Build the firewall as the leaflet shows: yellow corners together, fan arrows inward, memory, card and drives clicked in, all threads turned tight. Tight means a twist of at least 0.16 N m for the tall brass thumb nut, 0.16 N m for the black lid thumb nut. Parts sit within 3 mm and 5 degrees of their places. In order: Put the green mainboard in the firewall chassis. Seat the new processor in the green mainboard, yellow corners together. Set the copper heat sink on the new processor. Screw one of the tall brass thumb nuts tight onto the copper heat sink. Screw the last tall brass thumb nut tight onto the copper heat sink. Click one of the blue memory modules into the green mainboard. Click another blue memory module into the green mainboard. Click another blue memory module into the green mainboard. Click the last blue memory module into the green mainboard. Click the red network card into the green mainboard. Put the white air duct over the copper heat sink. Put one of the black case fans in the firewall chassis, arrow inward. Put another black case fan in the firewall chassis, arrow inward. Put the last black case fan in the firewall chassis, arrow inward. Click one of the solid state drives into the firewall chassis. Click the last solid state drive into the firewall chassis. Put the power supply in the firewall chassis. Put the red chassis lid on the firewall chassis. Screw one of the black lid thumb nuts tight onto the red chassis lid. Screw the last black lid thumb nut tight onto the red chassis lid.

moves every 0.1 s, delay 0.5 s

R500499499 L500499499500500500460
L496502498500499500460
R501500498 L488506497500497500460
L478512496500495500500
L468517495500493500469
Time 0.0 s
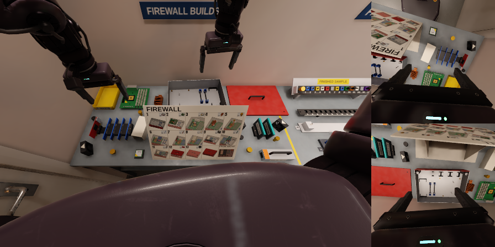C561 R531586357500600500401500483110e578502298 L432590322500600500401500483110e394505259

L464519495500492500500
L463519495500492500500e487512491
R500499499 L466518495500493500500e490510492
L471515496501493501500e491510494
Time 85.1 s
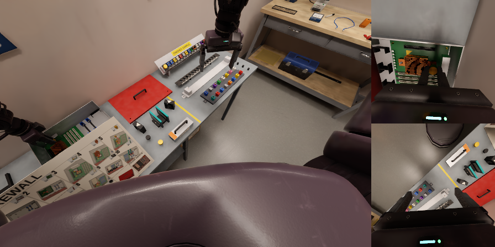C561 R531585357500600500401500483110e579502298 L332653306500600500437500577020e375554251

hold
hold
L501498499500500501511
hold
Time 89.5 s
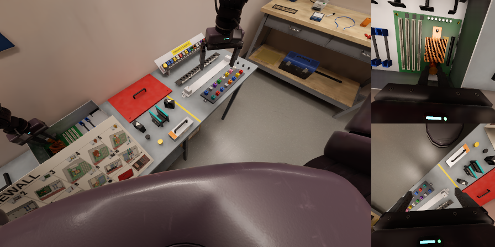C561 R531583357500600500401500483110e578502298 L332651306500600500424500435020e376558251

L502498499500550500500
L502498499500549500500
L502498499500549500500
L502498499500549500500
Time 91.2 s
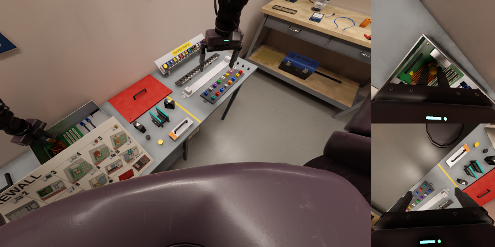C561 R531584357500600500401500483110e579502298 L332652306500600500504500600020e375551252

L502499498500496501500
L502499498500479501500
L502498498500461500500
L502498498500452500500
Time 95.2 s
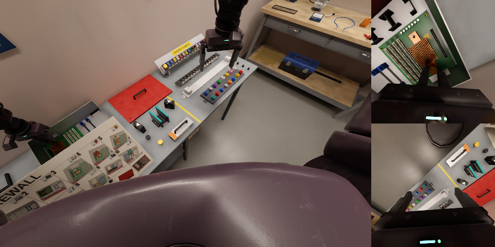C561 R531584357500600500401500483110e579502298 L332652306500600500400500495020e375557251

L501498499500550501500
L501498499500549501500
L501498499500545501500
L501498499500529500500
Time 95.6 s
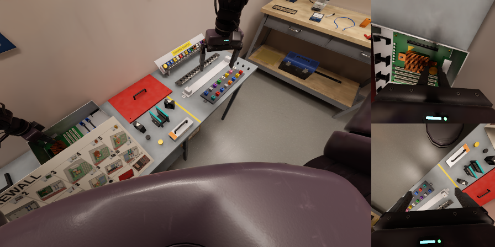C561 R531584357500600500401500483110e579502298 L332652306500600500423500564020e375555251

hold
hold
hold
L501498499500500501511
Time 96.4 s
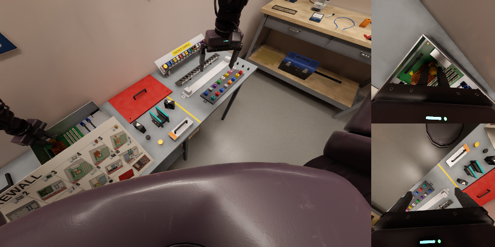C561 R531585357500600500401500483110e579502299 L332653306500600500504500600020e375552252

hold
L502498498500488500500
L502498498500469500500
L502499498500455500500
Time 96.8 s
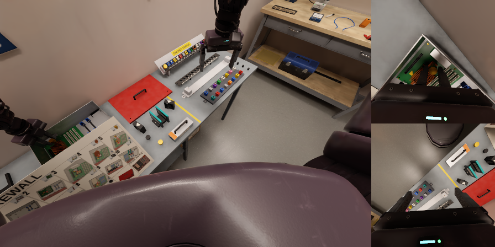C561 R531585357500600500401500483110e579502298 L332653306499600500504500600031e375552252

L502499498500451500500
L502499499501451500500e501504503
L502499498501451500500
L502498499500451500500
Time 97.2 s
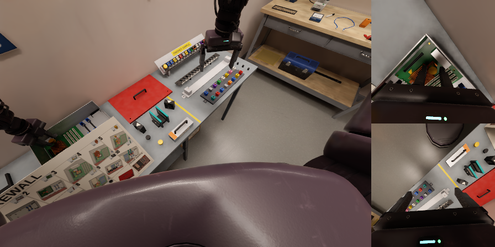C561 R531585357500600500401500483110e579502298 L332652306499600500482500598031e375553252

L502499498500451500500
L502499499500451500500
L501499498500450500500
L502499499501451500500
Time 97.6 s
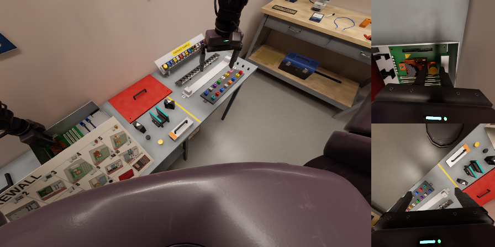C561 R531584357500600500401500483110e579502298 L332652306499600501420499560031e375554251

L502499499501451500500
L502498499500451500500
L502498499500451500500
L502499498500450500500e503504505
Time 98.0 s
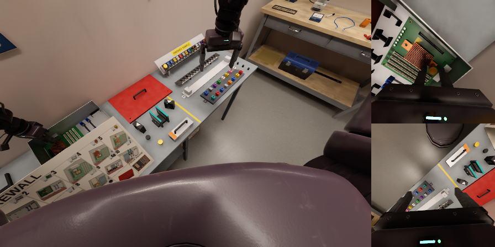C561 R531584357500600500401500483110e579502298 L332652306500600500401499489031e376557251

L502499498500451500500
L502498499501462500500
L502498498501482500500
hold
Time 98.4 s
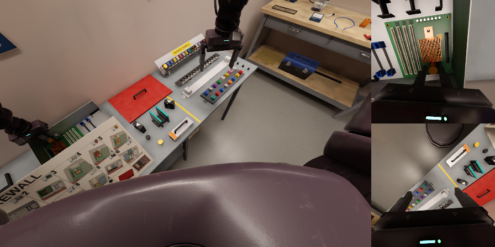C561 R531584357500600500401500483110e579502298 L332652306499600500434500425031e376560251

L502499499500500500500
L502499499500500500479
hold
hold
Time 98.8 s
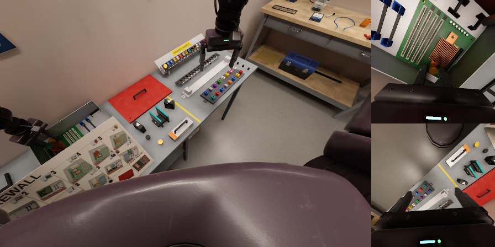C561 R531584357500600500401500483110e579502298 L332652306500600500482500402031e376560250

hold
hold
hold
L502499499500511500500
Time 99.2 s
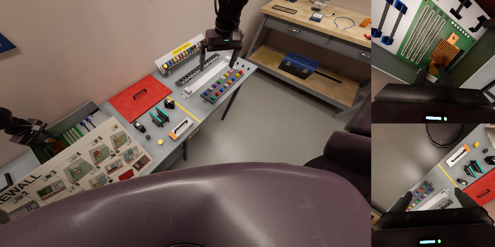C561 R531584357500600500401500483110e579502298 L332652306500600500482500402031e376561250

L502499499500531500500
L502499499500545500500
L502499499500549500500
L502499499500549500500e502494505
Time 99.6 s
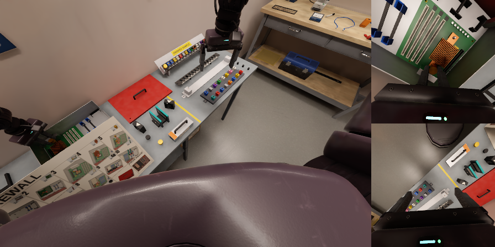C561 R531584357500600500401500483110e579502298 L332652306500600500482500402021e376561251

L502499499500549501500
L502499499500549501500
L502499499500550500500
L502499499500550500500
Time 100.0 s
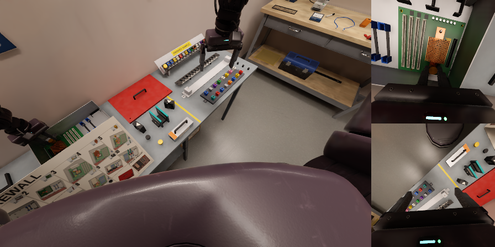C561 R531584357500600500401500483110e578502298 L332652306500600500431500428021e376560251

L502499499500549501500
L502498499500549501500
L502498499500550501500
L502498499500550500500e503494507
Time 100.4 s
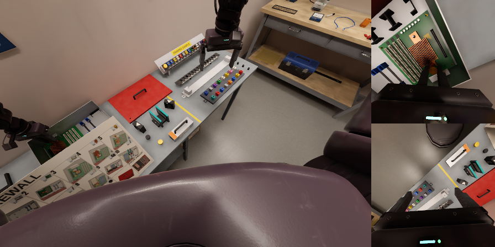C561 R531584357500600500401500483110e578502298 L332652306500600500400500495021e375557251

L501498498500550500500
L501498499500550501500
L501499499500550501500
L501498499500540500500
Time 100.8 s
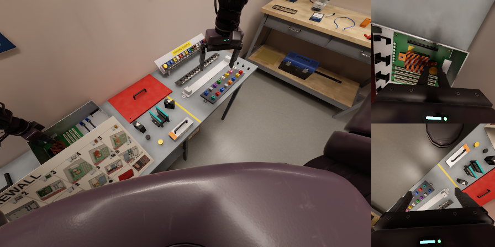C561 R531584357500600500401500483110e579502298 L332652306500600500423500564021e375555251

L502498499500520500500
hold
hold
hold
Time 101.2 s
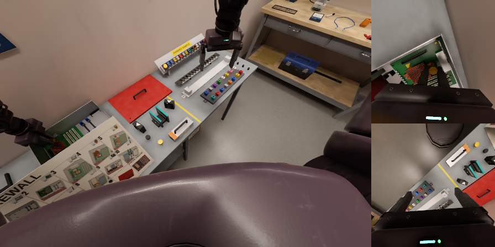C561 R531584357500600500401500483110e578502298 L332652306500600500486500599021e375552252

hold
hold
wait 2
L503498499500500500511
hold
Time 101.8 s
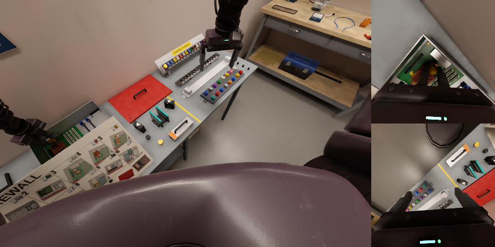C561 R531584357500600500401500483110e579502298 L332652306500600500504500600020e375552252

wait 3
L502498498
L501494498
L501486498
L502476498
L503467498500499500500
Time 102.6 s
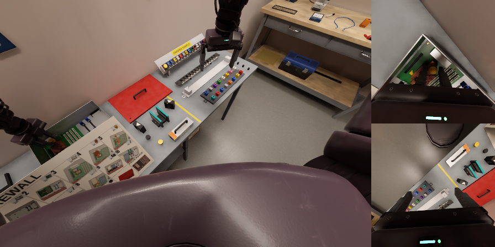C561 R531584357500600500401500483110e579502298 L332652306500600500504500600031e375552252

L508467497500494500505
L515474495500486500500
L523484493500478500500e495493482
L531492491500471500500
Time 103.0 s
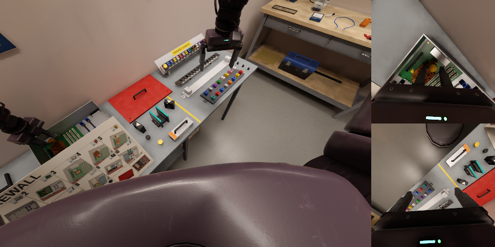C561 R531584357500600500401500483110e579502298 L332646306500600500504500600031e375549250

L533497491500469500500
L530499491500471500500
L524500493500477500500
L517499496500485500500
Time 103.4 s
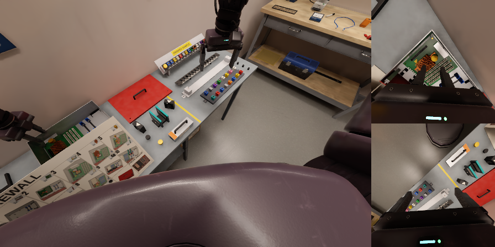C561 R531584357500600500401500483110e578502298 L338636305500600500484500599036e372545242

L510499497500492499500
hold
hold
hold
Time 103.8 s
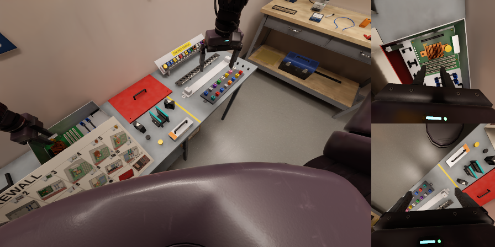C561 R531584357500600500401500483110e578502299 L350636302499600500445499584036e370546233

hold
hold
L501499500
hold
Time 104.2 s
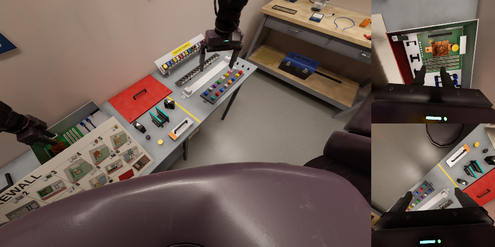C561 R531584357500600500401500483110e578502299 L352636301500600500439500579036e370546232

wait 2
B497503504
B489511514
L500499497 B477521529
L497500494 B466530541
B460535548
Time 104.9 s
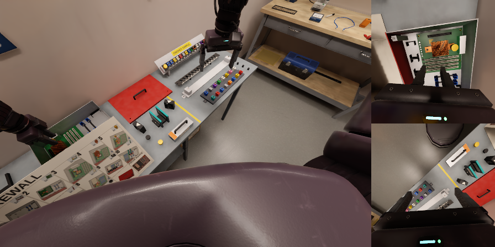C561 R531584357500600500401500483110e578502299 L352636301500600500439500579036e370546232

B460536548
B465532543
B473524533
B485513519
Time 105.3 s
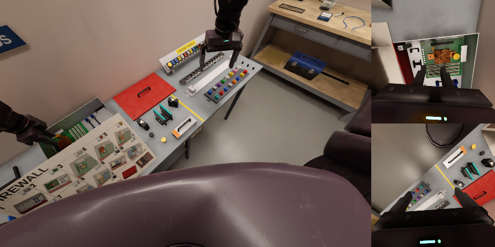C562 R531585356499600499401499483110e574502294 L351635299499600499439500580036e366546223

hold
hold
hold
hold
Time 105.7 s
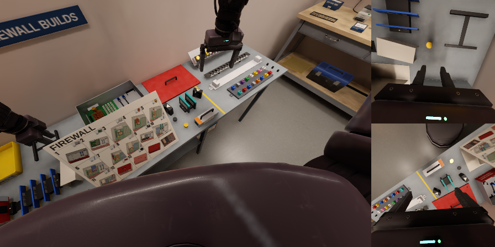C561 R532583358501600501401501483110e579502300 L353636302501600501439500579036e372547232

hold
hold
hold
hold
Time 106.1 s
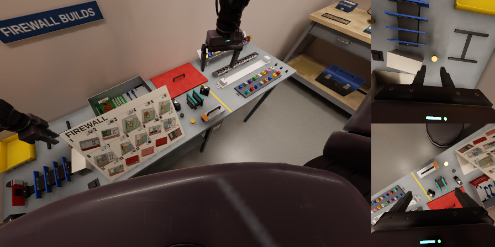C561 R532585358500600499401500484110e578503299 L353635302500600500439500580036e370546233

hold
hold
L500504501
L498510502
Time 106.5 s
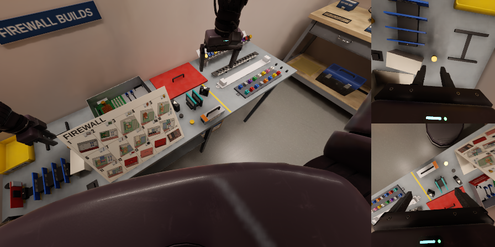C561 R531584357500600500401500483110e579502299 L352636301500600500439500579036e371547233

L499519501
L501526500
L502526499
L502522499
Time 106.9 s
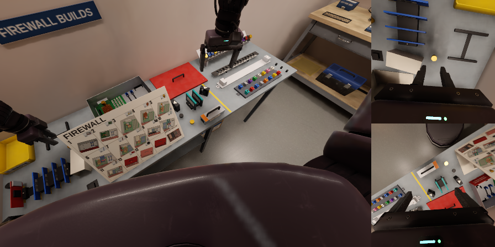C561 R531585357500600500401500483110e578502298 L352636301500600500439500579036e370547232

L501515499
L501509499
hold
L501500499
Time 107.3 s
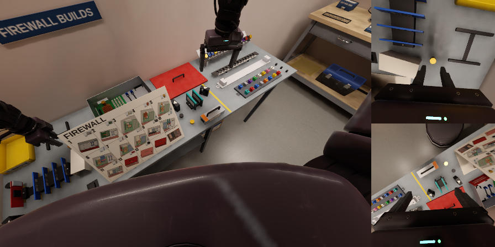C561 R531584357500600500401500483110e578502299 L352646302500600500439500579036e371549237

hold
hold
L501507499
L501515498
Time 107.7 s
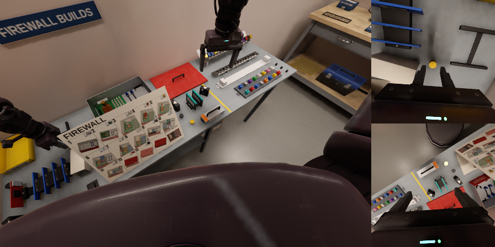C561 R531584357500600500401500483110e578502299 L352652302500600500439500579036e371550238

L501517498
L501515499500500500474
L501508499
hold
L501499498
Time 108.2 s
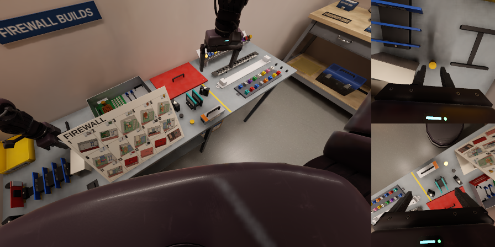C561 R531584357500600500401500483110e578502299 L352655302500600500439500580036e371551239

hold
hold
hold
hold
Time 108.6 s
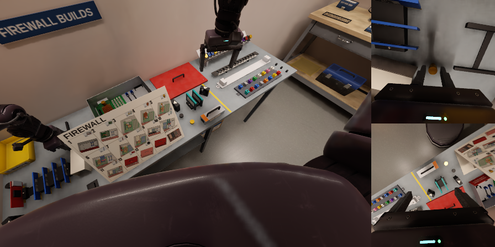C561 R531584357500600500401500483110e579502298 L351660302500600500439500580036e372553241

L501497499
L501490499
L501480499
L502468499
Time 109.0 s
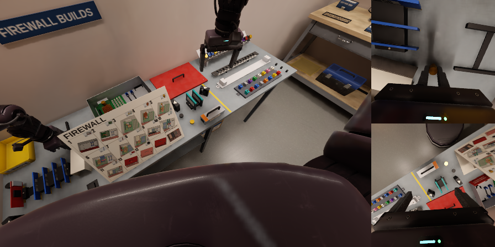C561 R531584357500600500401500483110e578502299 L351660302500600500439500580020e372553241

L502459499
L501456499
Re497501502 L502458500500499500500e500489497
L507463506500495500500
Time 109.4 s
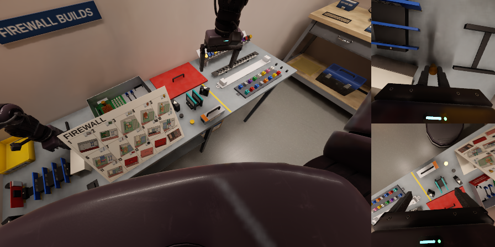C561 R531584357500600500401500483110e579502298 L351656302500600500439500579020e371551239

L512470512500488500500
L522483523499478500500
L530493532499469500500e507493534
L534498537500465500500e510488538
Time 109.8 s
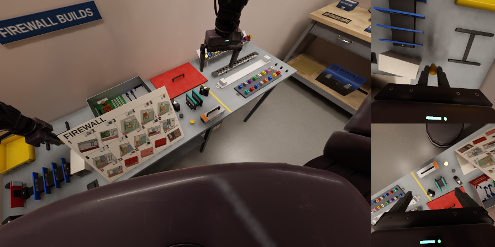C561 R531584357500600500401500483110e578502299 L352638302500600500439500579020e370547234

L535498539501464500500e513490540
L535499538500463500500e516492541
L535499537500463500500e519495542
L535498537501463500500e521501541
